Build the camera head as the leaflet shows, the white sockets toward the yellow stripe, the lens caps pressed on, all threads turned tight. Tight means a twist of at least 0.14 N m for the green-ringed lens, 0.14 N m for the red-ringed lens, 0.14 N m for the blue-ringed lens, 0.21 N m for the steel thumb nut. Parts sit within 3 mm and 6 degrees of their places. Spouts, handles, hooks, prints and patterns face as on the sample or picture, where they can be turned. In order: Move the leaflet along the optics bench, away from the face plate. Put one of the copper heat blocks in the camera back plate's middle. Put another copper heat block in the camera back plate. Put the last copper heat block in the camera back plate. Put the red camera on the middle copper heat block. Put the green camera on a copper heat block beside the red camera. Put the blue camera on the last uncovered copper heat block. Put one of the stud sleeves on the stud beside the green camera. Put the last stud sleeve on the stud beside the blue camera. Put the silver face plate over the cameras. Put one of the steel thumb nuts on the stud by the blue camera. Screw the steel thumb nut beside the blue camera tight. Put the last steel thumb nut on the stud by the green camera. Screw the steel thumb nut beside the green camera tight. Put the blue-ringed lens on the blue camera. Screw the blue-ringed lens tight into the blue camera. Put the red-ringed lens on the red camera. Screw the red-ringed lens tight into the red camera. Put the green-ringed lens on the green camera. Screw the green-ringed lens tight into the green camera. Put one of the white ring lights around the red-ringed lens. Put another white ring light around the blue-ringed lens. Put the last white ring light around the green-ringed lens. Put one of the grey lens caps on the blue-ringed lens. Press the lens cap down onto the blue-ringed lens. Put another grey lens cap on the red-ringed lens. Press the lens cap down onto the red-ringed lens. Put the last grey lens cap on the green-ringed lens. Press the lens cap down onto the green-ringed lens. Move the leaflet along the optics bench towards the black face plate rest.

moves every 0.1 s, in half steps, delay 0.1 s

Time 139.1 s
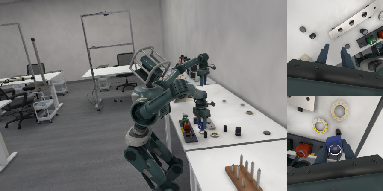C519 R570675549501600500537500407039e532582494 L603629636500600500427500432035e567605694

R429520522500552500500
R450518517500538500500
R471514509500524502500
R487510504502514502500
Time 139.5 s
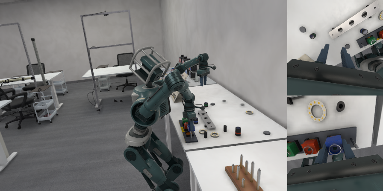C519 R556679553501600500504500400039e530577499 L603629636500600500427500432035e567605694

R496508503
R498504502500502500500
R500502500
hold
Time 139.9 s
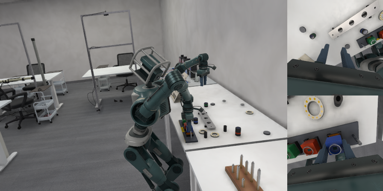C519 R554680553500600500499500400039e530577500 L603629636500600500427500432035e567605694

hold
R498512498
R498522498
R498520498
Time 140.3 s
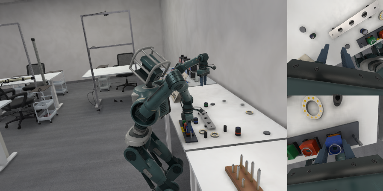C519 R554683553500600500499500400039e532577500 L603629636500600500427500432035e567605694

R498512500
hold
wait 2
R502502500
R502506500
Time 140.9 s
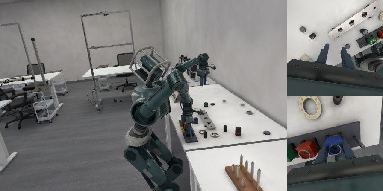C519 R554684553500600500499500400039e533578501 L603629636500600500427500432035e567605694

R500506500
R500504500
hold
hold
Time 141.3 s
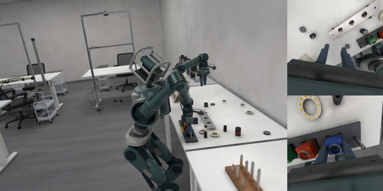C519 R554685553500600500499500400039e533578502 L603630636500600500427500432035e567605695

R500500500
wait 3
R500500500500500500511
hold
hold
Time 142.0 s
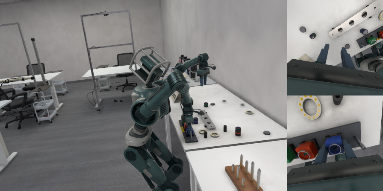C519 R554685553500600500499500400050e533578501 L603629636500600500427500432035e567605695

hold
R500492500
R500468500
R510450500500504500500
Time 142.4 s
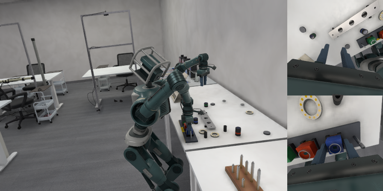C519 R554682553500600500499500400050e531577500 L603629636500600500427500432035e567605694

R537448504500512500500
R566458507500522500486
R587474510500528502500
R595488510500532502500
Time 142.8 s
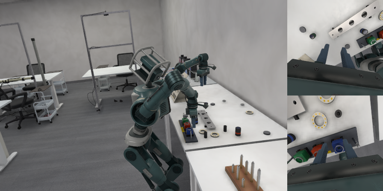C519 R567673555500600500484500401036e532578500 L603629636500600500427500432035e567605694

R599494510500532500500
R599498510500532498500
R599500510500532498500
R599502510500530498500
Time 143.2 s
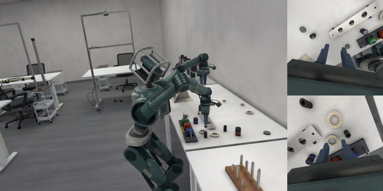C519 R587672557500600500463500407036e539582506 L603629636500600500427500432035e567605694

R599506512500530500500
R595510510500530500500
R585512508500528498500
R568512507500522498500e534550531
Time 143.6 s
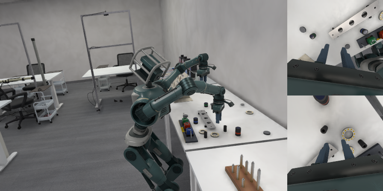C519 R610675560499600500441499420036e552594518 L603629636500600500427500432035e567605694

R545512505502514498500
R527512502502510498500
R514510500500506498500
R506508499e506512497
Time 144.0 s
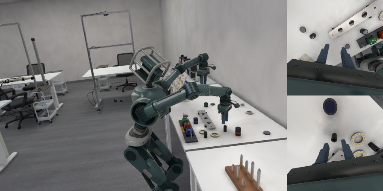C519 R617677560500600500434500425036e555600521 L603629636500600500427500432035e567605694

hold
hold
hold
R500524502
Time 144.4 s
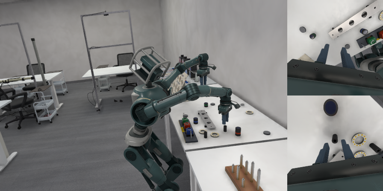C519 R617678560500600500434500425036e556602520 L603629636500600500427500432035e567605695

R500548502
R500550502e510530496
R500538500e509530490
R500524500e507522493
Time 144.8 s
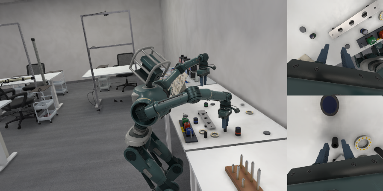C519 R617687561500600500434500425036e558608520 L603630636500600500427500432035e567605695

R500512500
R500506500
hold
hold
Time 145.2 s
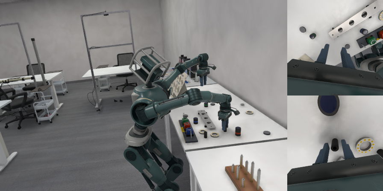C519 R617689561500600500434500425036e558609519 L603629636500600500427500432035e567605694

R500498500500500500464
hold
hold
hold
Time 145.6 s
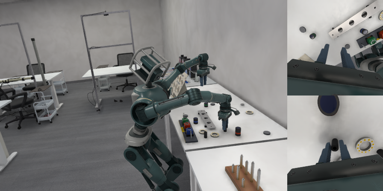C519 R617689561500600500434500425020e558609519 L603629636500600500427500432035e567605694

hold
hold
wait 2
R498472502500496500500
R491444508500488500500
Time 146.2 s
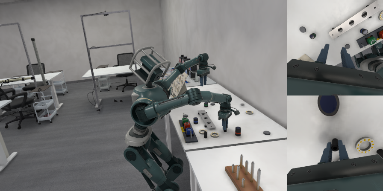C519 R617688561500600500434500424019e558609519 L603629636500600500427500432035e567605694

R473428521500478500500
R453426536500470500500
R437436549498468500500
R426452557498468500500
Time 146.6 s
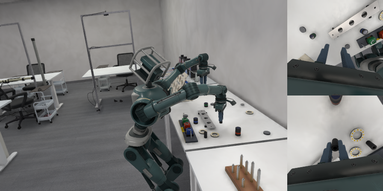C519 R608671568501600500452500412019e553597518 L603629636500600500427500432035e567605694

R421464560500466502500
R421472562500466502500
R419480562500466500500
R418484565500466500500
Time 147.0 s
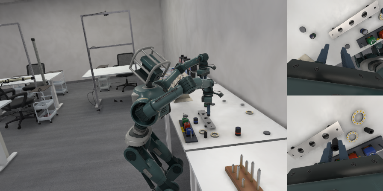C519 R592665580501600500473500404019e550591519 L603629636500600500427500432035e567605694

R418488565500468502500
R418492565500468502500
R418498565500466500500e490482538
R420502564500466500500
